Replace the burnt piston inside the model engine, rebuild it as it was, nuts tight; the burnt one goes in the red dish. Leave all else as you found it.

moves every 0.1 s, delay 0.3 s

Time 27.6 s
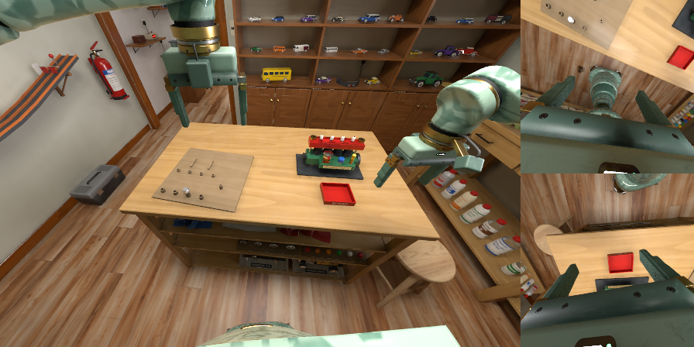C546 R586588325500600501400500494110e625520265 L473552334500600500600500506110e414508293

hold
B501499500
B503495499
R500500500 L500500500 B506491498
B509487496
B512482495
B515478494
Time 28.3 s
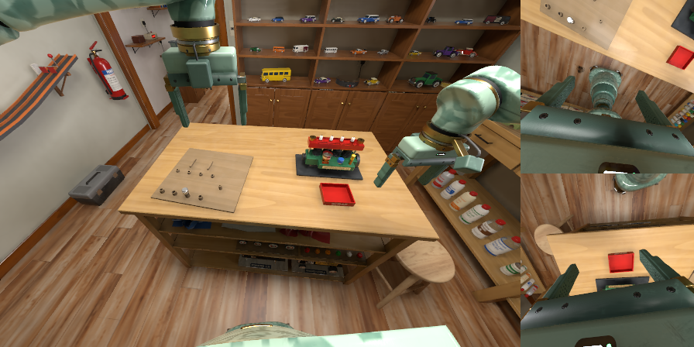C546 R586588325500600501400500494110e625520265 L473552334500600501600500506110e414508293

B518474494
B520470493
B521467492
B523465491
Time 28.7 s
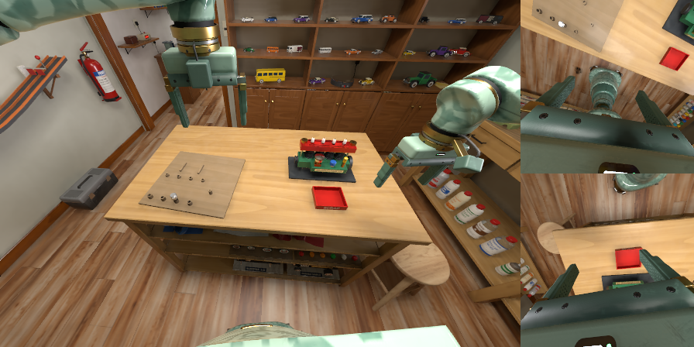C546 R586588325500600501400500494110e624520265 L473552334500600500600500506110e412508292

B525463490
B526461490
B527459489
B528458489
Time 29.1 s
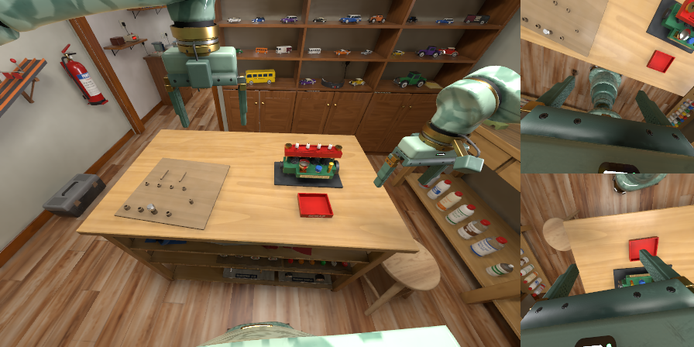C546 R586588325500600501400500494110e623520264 L472552334500600500600500506110e411508291

B528458489
B527459490
B527460490
B526461490
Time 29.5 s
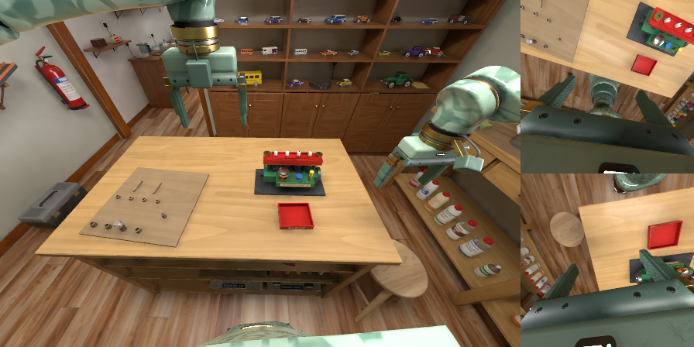C546 R586588325500600501400500494110e623520264 L472552334500600500600500506110e411508291

B525462490
B523464491
L500499499 B521468492
B520471493
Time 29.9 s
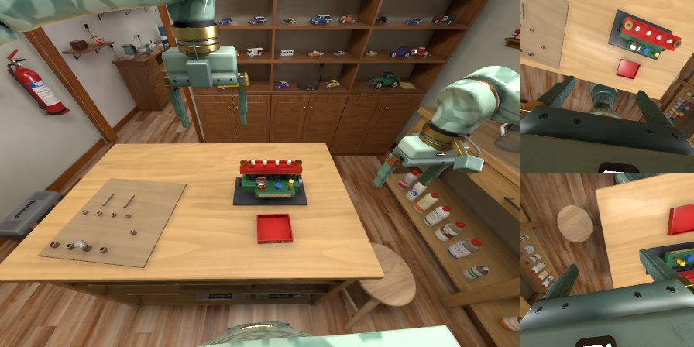C546 R586588325500600501400500494110e623520264 L472552334500600500600500506110e411508291

B518474493
B515478494
B512482495
B509487497
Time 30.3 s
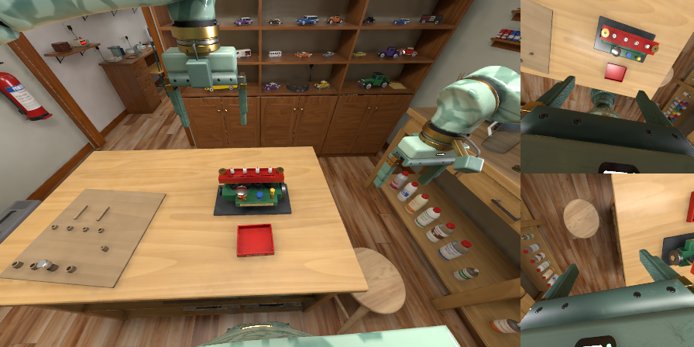C546 R586588325500600501400500493110e624520264 L472552334500600500600500506110e412508292

B506491498
B503495499
hold
hold
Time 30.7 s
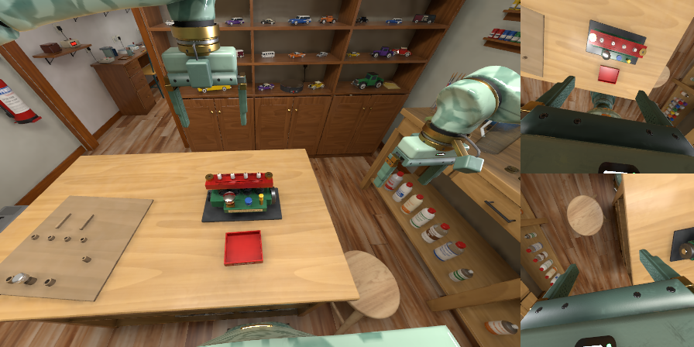C546 R586589325500600501400500493110e624520265 L472552334499600500600501506110e413508292

hold
hold
hold
R496500501500509500500e500506504 L498505501500508500500
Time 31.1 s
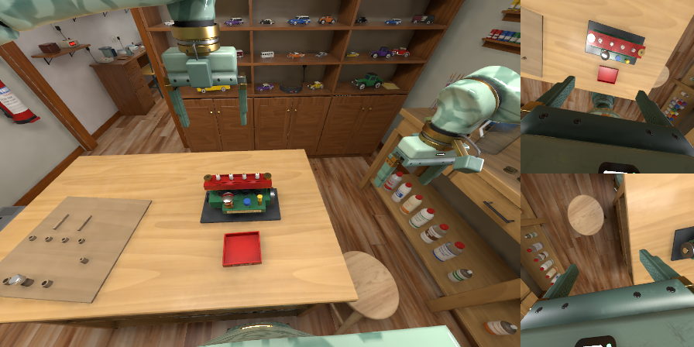C546 R586588325500600501400500494110e625520265 L473552334500600500600500506110e414508293

R490500503500519500500e499510509 L495512503500517500488
R482502505500533500500e497515515 L491521507500529499500
R477503508500545499492e495516519 L489529510500540499481
R474503509500551500500e490508522 L487534511500547500500
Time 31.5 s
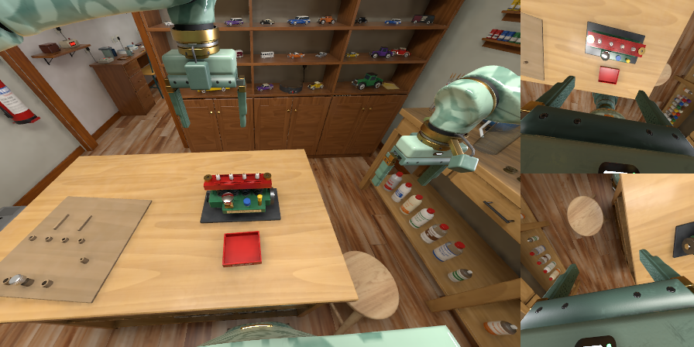C546 R585589325500600501400500503110e625521266 L472554335500600500600500498105e413509293

R472502509500554500491e487502523 L486536512501550500482
R471502509501555500500e485499523 L486537511501552500500
R471503509501555500492 L486537511500552500481
R472503509501555500500 L486537512500551500500
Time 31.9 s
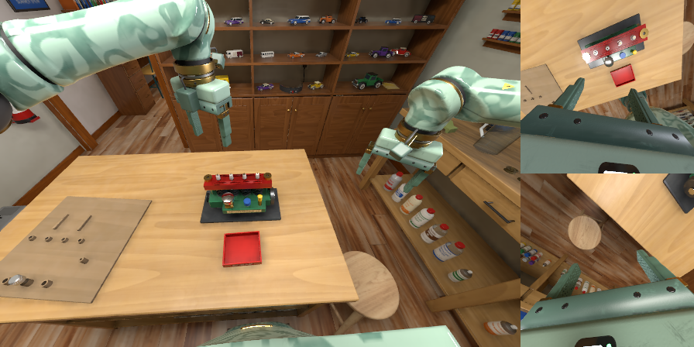C546 R575590329501600500424500565093e623526273 L467566339500600500580500440065e409524297

R473504509500556500491 L487537512501551500500
R472503509500556500500 L487536511501551500500e503546497
R471503510501555500491 L487534510501548501500e505543496
R472503509501555500500 L489530509501541501500e506536495
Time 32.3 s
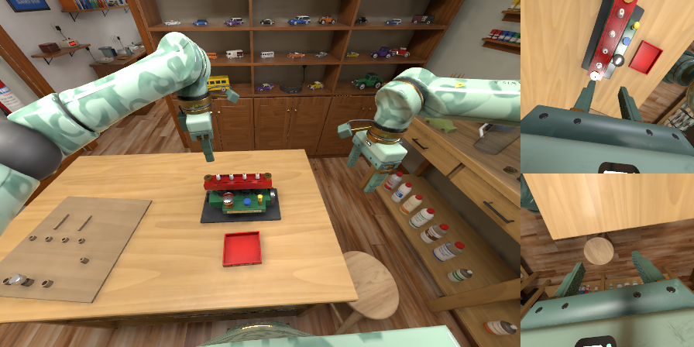C546 R562591333501600500498500600076e616526284 L461583345501600499514499401042e407544299

R472503509501555500492 L492525507501533500500e507529495
R472503509501555500500 L495517505501524500500
R472504509500555500491 L496512503501516500500
R472504509500555500500 L498506501500508500500
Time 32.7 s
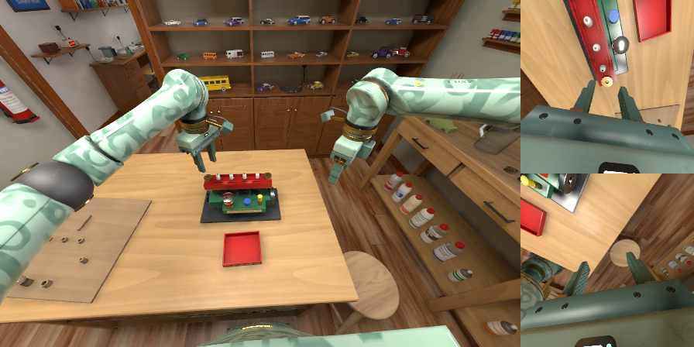C546 R550593337500600500573500568059e607529293 L456597349500600500449500414042e409562298

R472504509501556499492
R472504509501556499500
R472503509501556500500
R472504509501555500500
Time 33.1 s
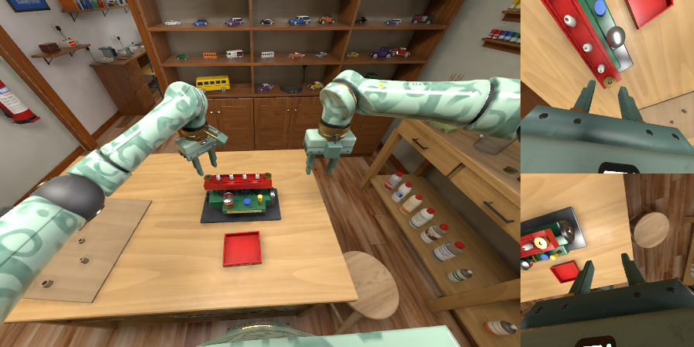C546 R537595342500600499600500492042e598532301 L454602350500600500433500426042e410569296

R472505509500555500500
R472505510500555500500
R472504510500555499500
R472505509501555499500
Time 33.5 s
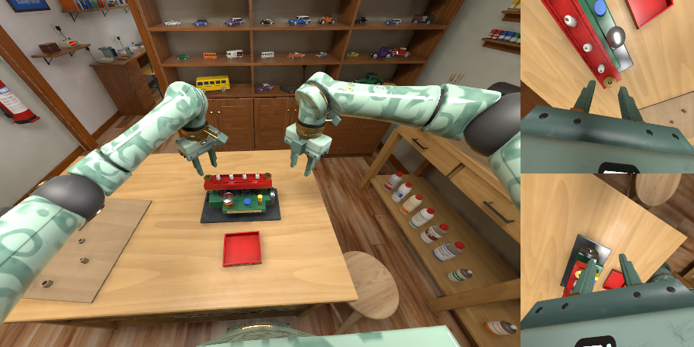C546 R525596346500600500560500420042e587537307 L454602350500600500433500426042e410568296

R474506508501552499500
R477506507501546500500
R481506506501537500500
R487506504500527500500
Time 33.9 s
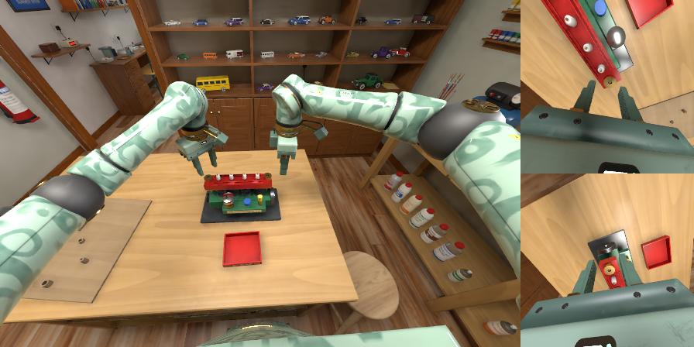C546 R512599350500600500482500402042e575542311 L454602350500600500433500426042e411568296

R492505502500517500500
R496503501500508500500
hold
R500499499
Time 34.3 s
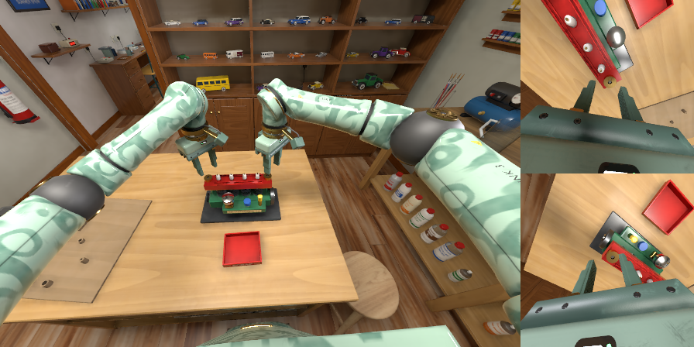C546 R505602353500600500436500423042e566547313 L454602350500600500433500426042e411568296

hold
hold
hold
hold
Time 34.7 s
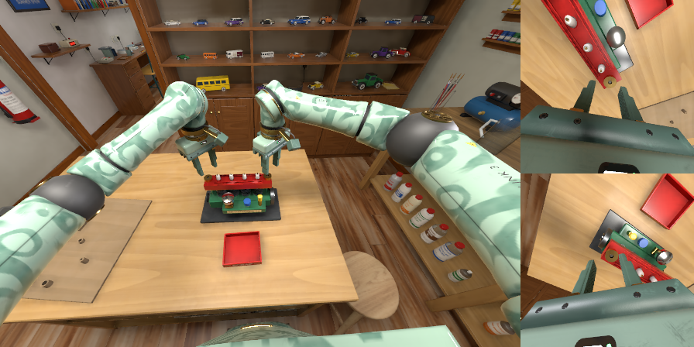C546 R504602353500600500433500426042e564547313 L454602350500600500433500426042e411568296

hold
R501499499 L500499499
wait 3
R497504499 L499505499
R495510498501501501500 L497511498
R494515498 L496516498501501501500
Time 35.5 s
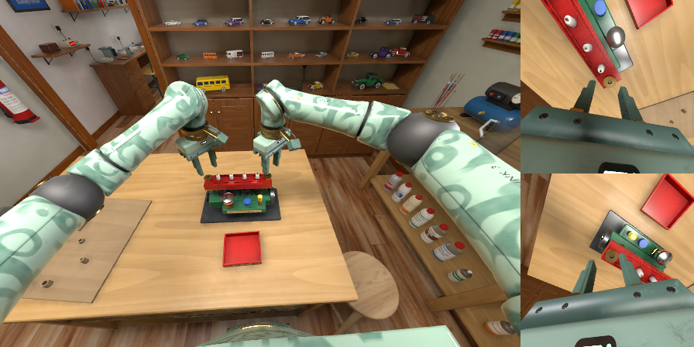C546 R504602353500600500433500426042e565547313 L454602350500600500433500426042e410568296

R494518498 L497518498
R496516499 L498515498
R499511499 L499511499
R500505499 L500506499
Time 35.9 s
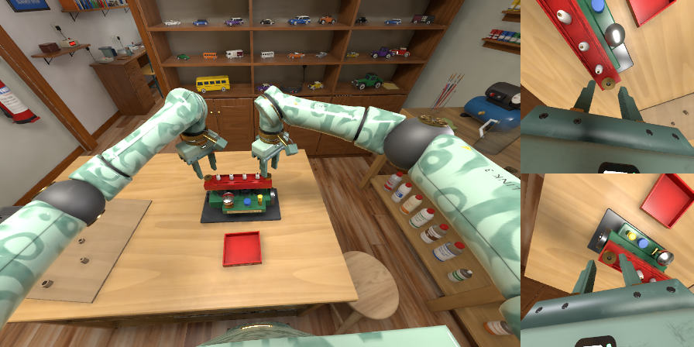C546 R503606352499600500432500426042e564550313 L453607350500600500433500426042e410572295

hold
hold
R500499500500500500460 L500499500500500500460
R500499500500500500460 L500499500500500500460
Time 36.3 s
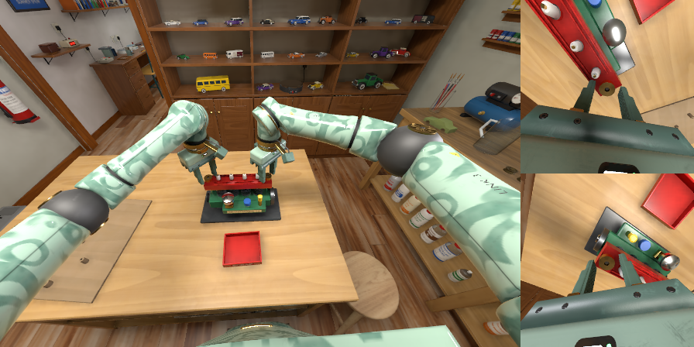C546 R502611352499600500432500426042e563553312 L453612350499600500433500426042e410575293

R500499499500500500467 L500499500500500500474
hold
hold
hold
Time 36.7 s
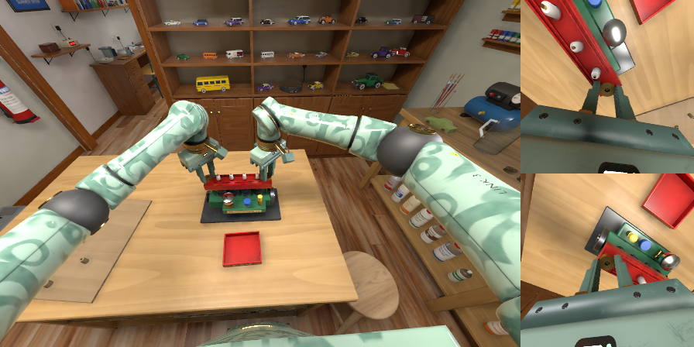C546 R502611352499600501432500426026e563553312 L453612350499600500433500426026e410575293

R500499499500480500500 L500499500500480500500e499499501
R500499499500459500500 L500499500500459500500
R500499499500449500500 L500499500500449500500
R500499499500446500500 L500499500500446500500
R500499500500444500500 L500499500501444500500e495491501
R500499500500444501500 L500499500501444500500
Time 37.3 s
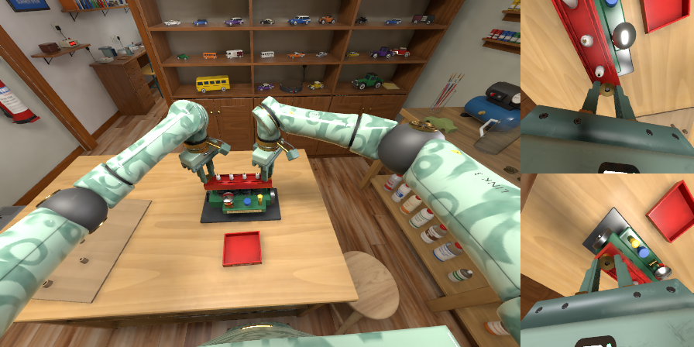C546 R502611352500600500457500410026e563551313 L453611350500600500457500410026e410574294

R500499500500445501500 L500499500500445500500
R500499500500444500500 L500499500500444500500
R500499501500444500500 L500499500500444500500e496492501
R500499501500445501500 L500499500500444500500
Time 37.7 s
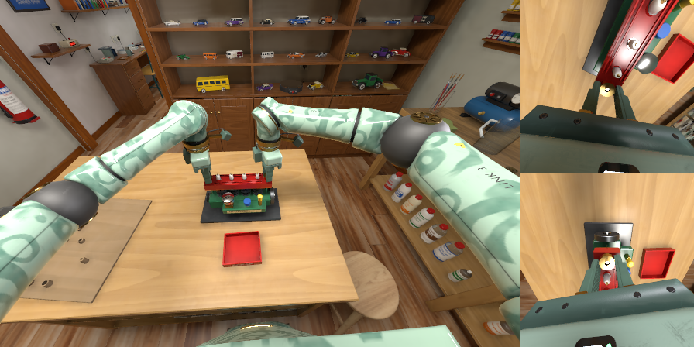C546 R502611352500600500538500407026e562548313 L453612350500600500538500407026e407570295

R500499501501445501500 L500499500500444500500
R500499501501444501500 L500499500500445500500
R499499501501444501500 L500499500500445500500
R499499501501444501500 L500499500500444500500
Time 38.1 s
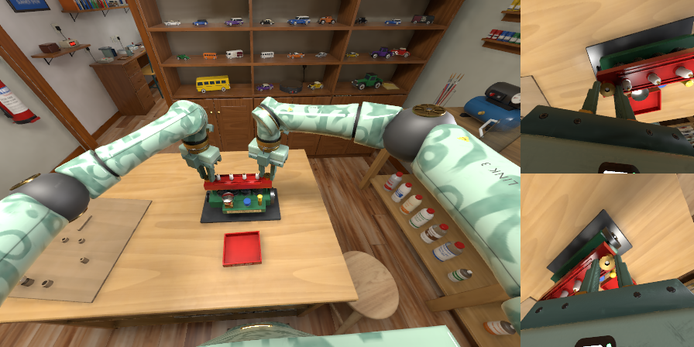C546 R502611352500600500594500467026e562545313 L453612350500600500595500467026e405566295

R499499501500444501500 L500499500500444500500e498492501
R499499501500446501500 L500499500500446500500
R498499501500455501500 L500499500500455501500
R498499501500466501500 L500499500500466501500
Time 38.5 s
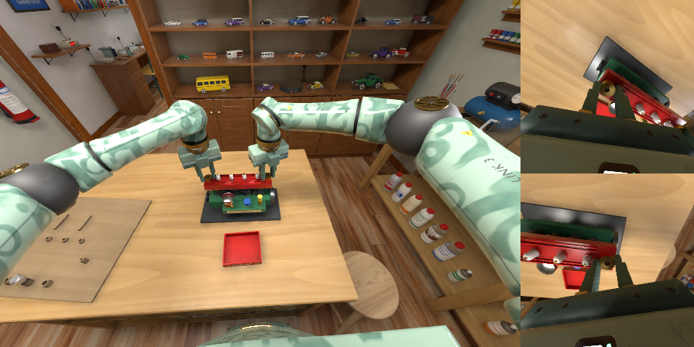C546 R502611352500600500587500549026e561542313 L453612350500600500587500549026e404560296

R498499501500481501500 L500499500500481500500
hold
hold
R498499500500500501510 L500499500500500500510
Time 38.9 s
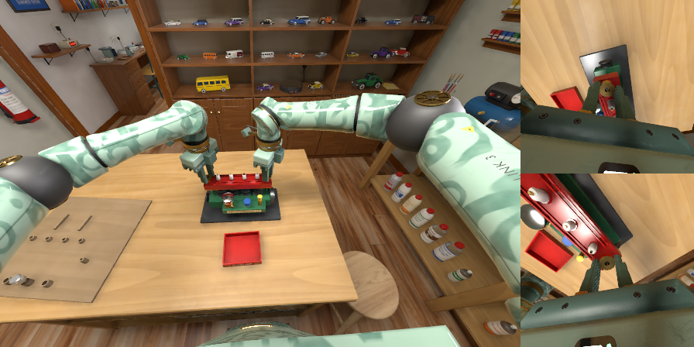C546 R502611352501600501537499593026e560540313 L453612350499600500537500593026e403557297

R498499500500500501508 L500499500500500500508
R499498500500504501500 L500498499500504500500
R501488499500520501500 L500489499500520500500
R501478499500538500500 L500480499500538500500
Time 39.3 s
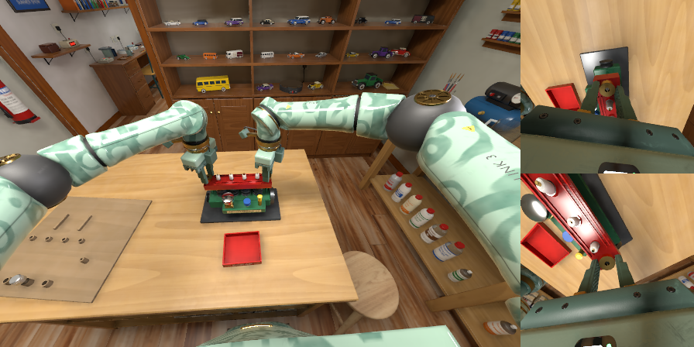C546 R502611352501600501532499595036e560539313 L453611350499600500532500595036e403557297

R500483499500550500500 L500484499500550500500e501504500
R500494499500554500500 L500494499500554500500
R500500500499556500500 L500500500499555500500
R500500500499556500500 L500500500499555500500
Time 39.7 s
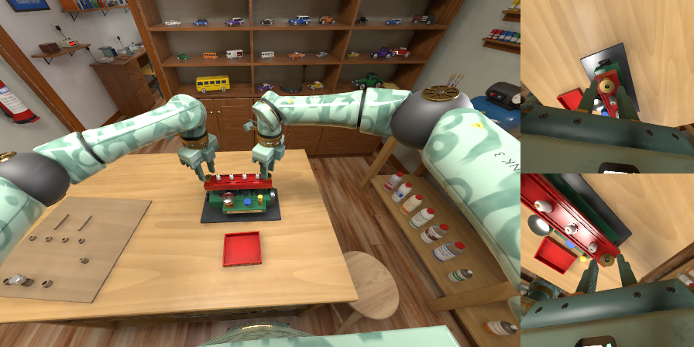C546 R502606352500600501559500581034e561537313 L453607350500600501558500581034e403556296

R500500499500556499500 L500500499500556500500
R500499499500555499500 L500500499501556500500e504514498
R500499499500555499500 L500500499500556500500
R501500500500556500500 L500501500500556501500
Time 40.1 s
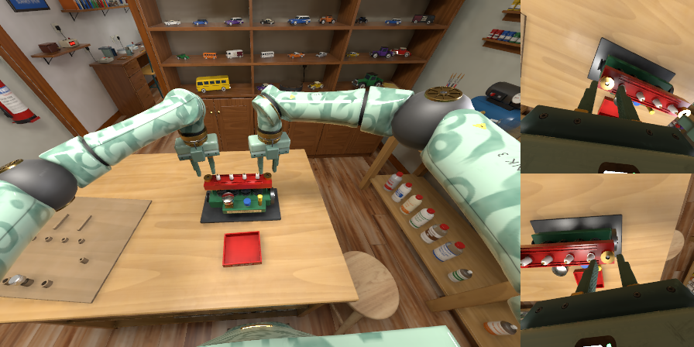C546 R502605352499600500599501511034e562539313 L453605349500600500599500511034e404560296

R501504500500556500500 L501504500500555501500e507515498
R500507499500556500500 L501507499500556500500e508519497
R500509499500555499500 L500508499500555500500e508518496
R500509499500556499500 L499508500500556500500e508517496
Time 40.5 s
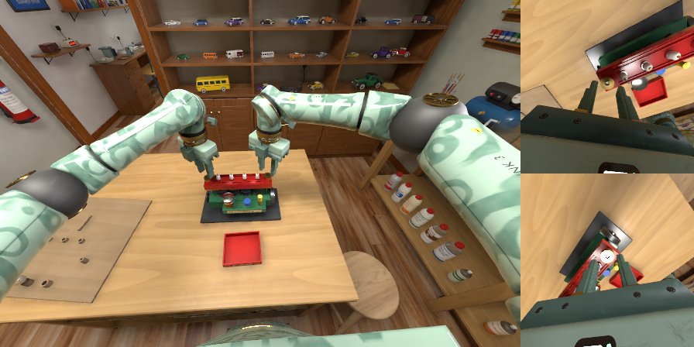C546 R502605352500600500575501433034e563541313 L453606350500600500574500433034e406565296

R500508499500556500500 L500509499500556500500e509517496
R500508499500554500500 L500509499500554500500e509517496
R500505500500544500500 L501504500501545500500e504508498
R500502500500534500466 L500501500501533501466e499500500
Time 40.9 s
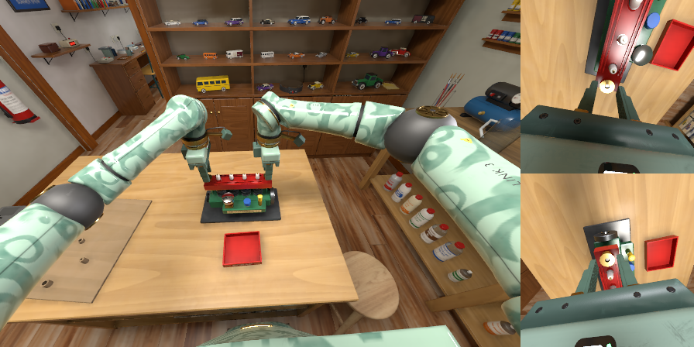C546 R502608352500600500499500400034e563546313 L453609350500600500499500400034e410573294

R500499499500519500500 L499499499500518501500
L500500499500506500500
hold
hold
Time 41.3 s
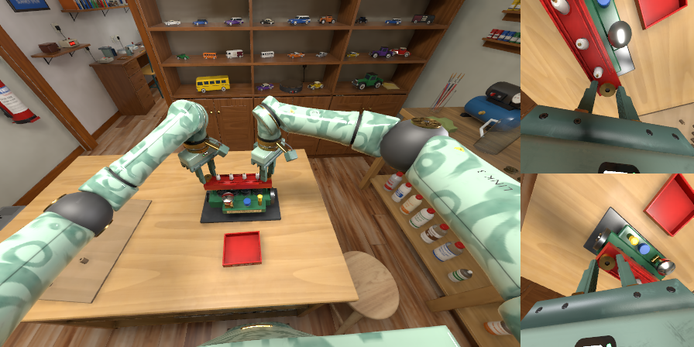C546 R502611352499600500436500423027e563551313 L453611350500600500437500423032e411577293

hold
R500499499500480500500 L500500499500480500500
R500499499500459500500 L500500499500459500500
R500499499500449500500 L500500499500449500500
R500499499500446500500 L500500499500446500500e495492501
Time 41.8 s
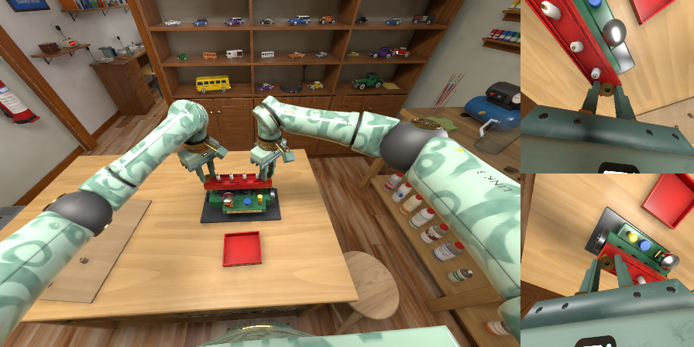C546 R502611352499600500432500426027e563551313 L453611349500600500433500426027e411577293

R500499499500445500500 L500500499500445500500
R500499499500444500500 L500500499500444500500
R500499500500445501500 L500500499500445500500
R500499500500445501500 L500500499500445500500
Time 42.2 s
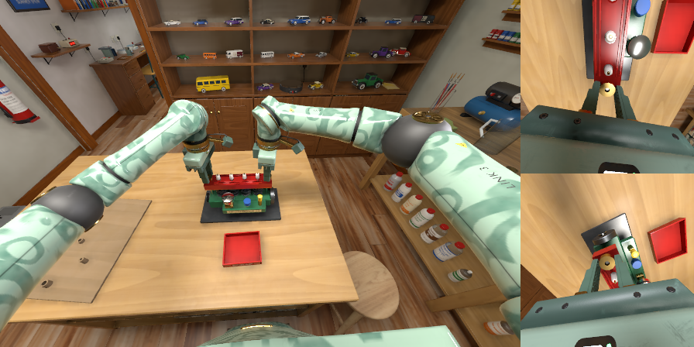C546 R502611352500600500497500400027e562548313 L453611350500600500497500400027e409573294

R500499500501444501500 L500500499500444500500e496493501
R500499500501444501500 L500500499500444500500
R500499500501444501500 L500500499500444500500
R500499500501444501500 L500500499500444500500
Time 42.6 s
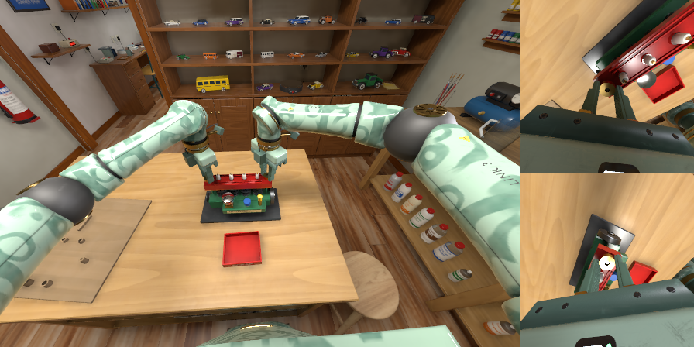C546 R502611352500600500572500431027e562544313 L453611350500600500573500431027e406568295

R500499500500444501500 L500500499500445500500
R500499500500444501500 L500500499500445500500e498491502
R499499500500444501500 L500500499500444500500
R499499500500446501500 L500500499500446500500
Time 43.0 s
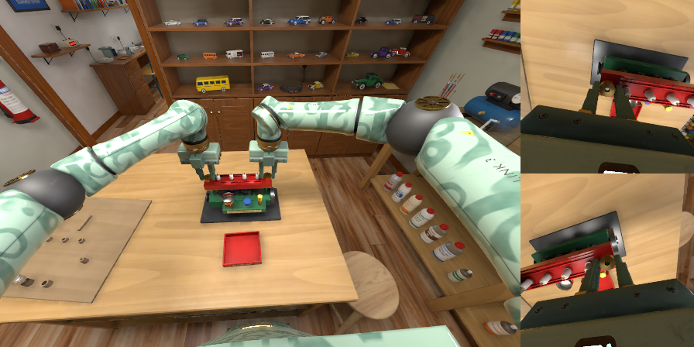C546 R502611352500600500600500508027e561541313 L453611350500600500600500509027e404564295

R499499500500455501500 L500500499500455500500
R499499500500467501510 L500500499500467500510
R499499500500481501507 L500500499500481500507
hold
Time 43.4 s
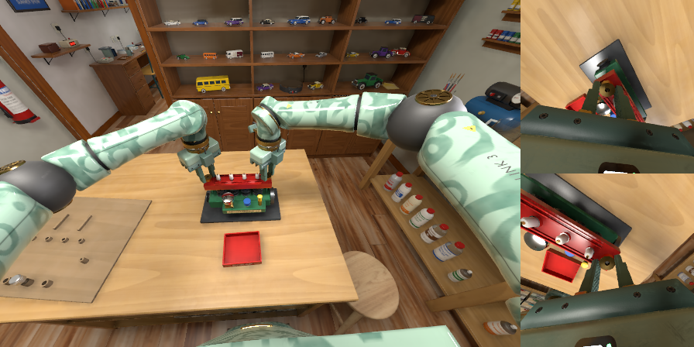C546 R502611352500600500560499580027e560539313 L453611350500600500560500580027e403559296

hold
R501497499500504500500 L501497500500504500500
R500488499500520500500 L500488500500520500500e502500501
R500479500500538500500 L500479500500538500500e501499501
